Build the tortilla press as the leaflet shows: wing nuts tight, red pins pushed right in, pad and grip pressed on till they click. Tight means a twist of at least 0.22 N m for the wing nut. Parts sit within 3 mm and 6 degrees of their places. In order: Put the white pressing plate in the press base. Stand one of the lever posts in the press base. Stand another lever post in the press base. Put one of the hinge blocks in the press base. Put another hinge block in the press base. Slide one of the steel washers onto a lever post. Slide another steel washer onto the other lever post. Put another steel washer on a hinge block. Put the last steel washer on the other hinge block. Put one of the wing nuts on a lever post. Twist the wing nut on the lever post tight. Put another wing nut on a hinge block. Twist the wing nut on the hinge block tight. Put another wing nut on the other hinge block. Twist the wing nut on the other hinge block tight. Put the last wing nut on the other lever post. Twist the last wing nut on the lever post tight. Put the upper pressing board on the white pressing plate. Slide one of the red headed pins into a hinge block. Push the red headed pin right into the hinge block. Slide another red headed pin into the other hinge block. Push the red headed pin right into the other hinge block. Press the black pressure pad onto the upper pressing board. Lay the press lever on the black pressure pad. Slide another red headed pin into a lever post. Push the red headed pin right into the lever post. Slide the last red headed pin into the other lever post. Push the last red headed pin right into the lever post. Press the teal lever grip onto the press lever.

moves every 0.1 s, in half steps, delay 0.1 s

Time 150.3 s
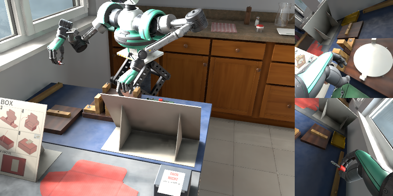C527 R368639646500600499445499417014t515533624i524563625m506562625r490542556l478542551e379639736 L469662589504600506585494553035t515478624i524429625m506428626r490460566l479461560e562573616

hold
hold
hold
hold
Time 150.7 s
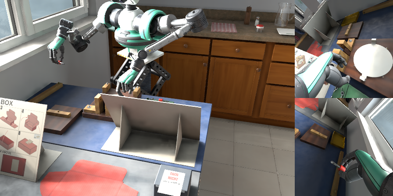C527 R369638646499600500445499417014t515533624i524562625m506562625r490543556l478542551e380639736 L470662589503600506585495553035t515478624i524429625m506428626r490460566l479461560e563573616

hold
hold
L496476499
L486450497500496500500t500503500i500497500m500498500
